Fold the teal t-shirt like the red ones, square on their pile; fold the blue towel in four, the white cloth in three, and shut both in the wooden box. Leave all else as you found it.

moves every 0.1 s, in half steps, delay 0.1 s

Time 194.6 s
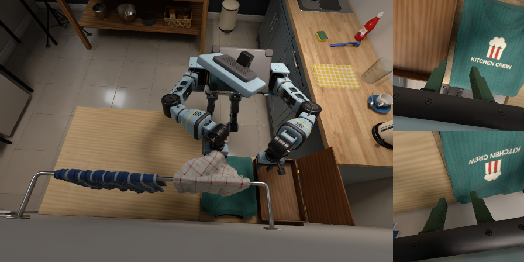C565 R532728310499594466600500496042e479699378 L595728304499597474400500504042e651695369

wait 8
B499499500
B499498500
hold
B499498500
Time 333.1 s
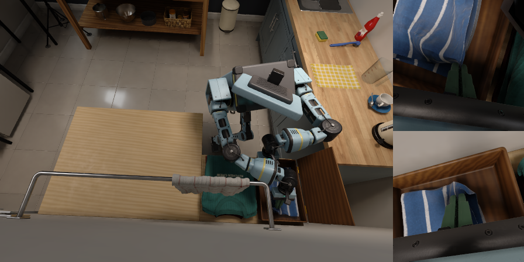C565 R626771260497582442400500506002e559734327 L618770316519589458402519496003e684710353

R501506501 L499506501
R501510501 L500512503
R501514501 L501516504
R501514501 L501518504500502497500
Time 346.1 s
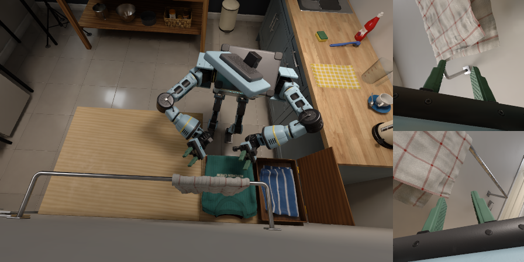C565 R499717310454451426455441567045e466722396 L567717307453452426548557433045e654696358

R494506476 L494514484e500526492
R493512466 L493520477e508540488
R492514461 L493522471e509550486
R491514460 L490522471e505550487
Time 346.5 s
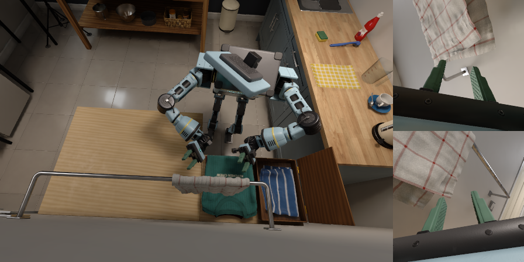C565 R498718305455451426455441567045e468723394 L566719304453452426548557433045e654701357

R491514457499500499500 L489524470e501550489
R492512459 L489522470e499546490
R493514460e515506492 L491522473e493534493
R493512466e519508485 L493520477e487520498
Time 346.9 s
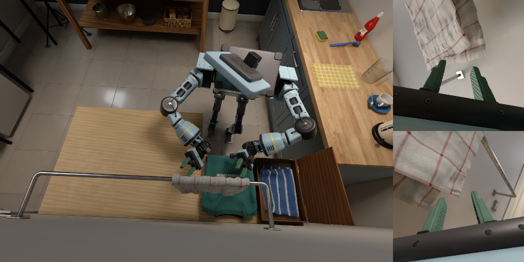C565 R496721296454450426455442568045e472725391 L564724297453452426548557433045e655712354

R494508473e516506488 L494516481
R497506484 L495512488500502500500
hold
hold
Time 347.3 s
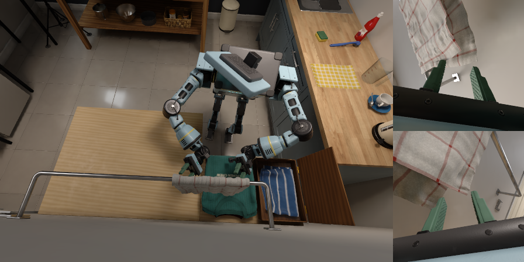C565 R495723290454450426455442568045e475727389 L562727293452452426547557433045e652715354

hold
R499498496 L495498494
R496496490501500501497 L489496488500498500497
R495494488 L484496485
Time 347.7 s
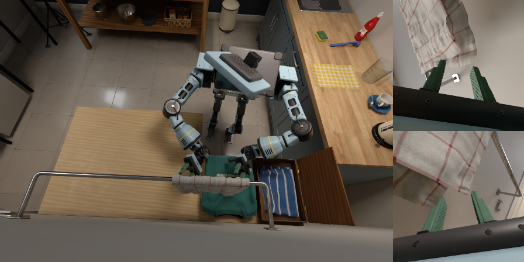C565 R494723290454450426455442567045e475727388 L562727293452452426547557432045e652715354

R494494487501500499500 L481494482
R494492484501500499500 L481492479500500500497
R494490484 L481492476500500500496
R492490485 L481492476501500499500
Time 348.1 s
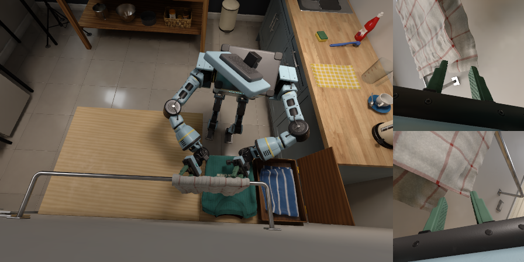C565 R493722287454451426455441567042e476726388 L558726289453452426547557433039e648716353

R492490485 L483490478
R492492485 L486488478
R491492487 L487488480
R492494488 L490488482e483492502
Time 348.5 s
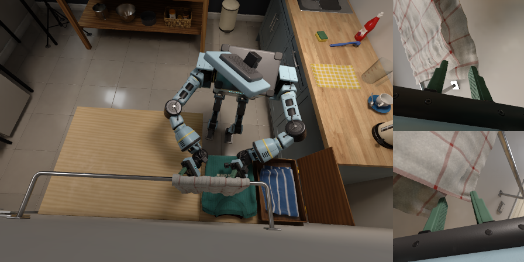C565 R491719284454451426455441567042e477726387 L554724284453452426548557433038e644716353

R493492493 L492490485
hold
R499500499 L500500497
hold
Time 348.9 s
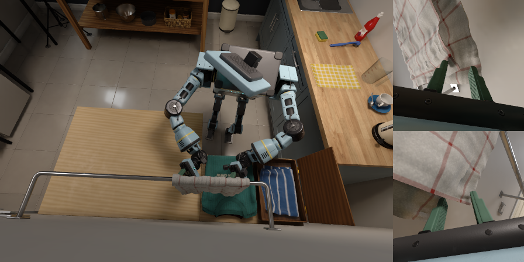C565 R490718282454451426454441567042e478725387 L552722281453452426548557433038e641715354

hold
hold
hold
hold
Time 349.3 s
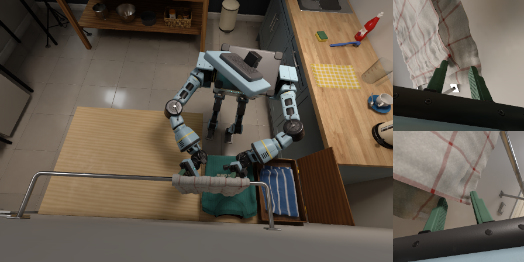C565 R490718282454451426455441567042e478725387 L553721281453452426548557433038e641715354

hold
R498498504500500500485 L497498503500500500487
R494494508499500501472 L494496505500500500475
R492490510 L491492508
R492490510500500500476 L492492510500500500462
R495492510 L492492510
